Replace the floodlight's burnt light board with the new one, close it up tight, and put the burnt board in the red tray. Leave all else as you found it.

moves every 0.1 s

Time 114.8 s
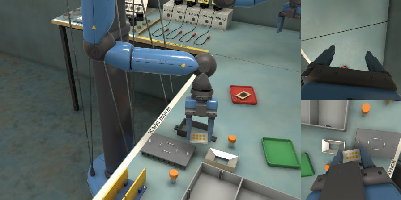C535 R537662424496593464402503518055e462596457 L657632563505600500564497424094e576585552

R449499500494514504500
R453501500494513504500
R460505500493513504500
R474511499493512504500
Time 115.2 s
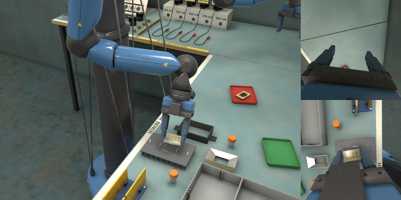C535 R517664424483589457407501538055e450594458 L656631563505600500564496424094e576585552

R486515499495509503500
R495510500497505502500
R498503500
hold
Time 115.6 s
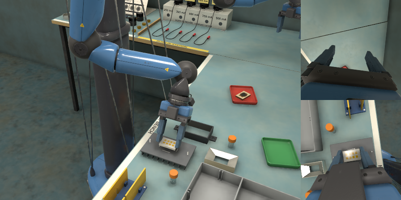C535 R515667424478587455410500544055e452594457 L657631563505600500564496424094e576585552

hold
R500504500503501496500
R500508500505501492500
R499508500
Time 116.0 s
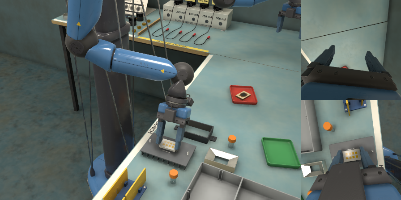C535 R515669424483590459411504545055e449594459 L657631563505600500564496424094e576585552

R499505500
R499503500
R498501499
R499501500498500504500
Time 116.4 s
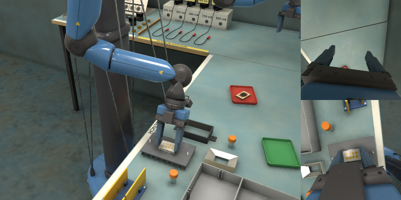C535 R514671424483590459411504545055e449593459 L657631563505600500564496424094e576585552

R500502500496500507500
R501502500497500505500
hold
R500501500500500500500
hold
